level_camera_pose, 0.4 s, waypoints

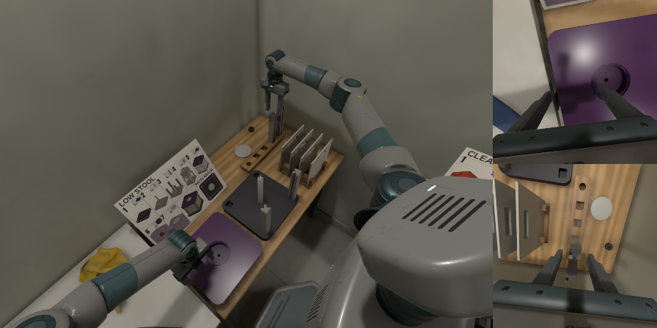R 97 769 941, 0 100 0, -76 0 64, 57. L -222 923 232, 0 100 0, 64 0 77, 109. Base. Camera 1018, -4 79 62, 100 5 0
R524692485500600500424500564057 L445731308500600500564500577109 B500500500

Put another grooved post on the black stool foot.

R524706485
